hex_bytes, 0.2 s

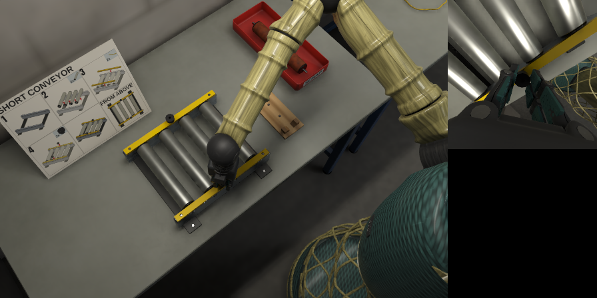R -9 1261 462, -1 100 0, 97 1 -25, 25. Base. Camera 1371, -1 91 41, 100 1 0

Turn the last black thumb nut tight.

800800800800800800FFF800800800
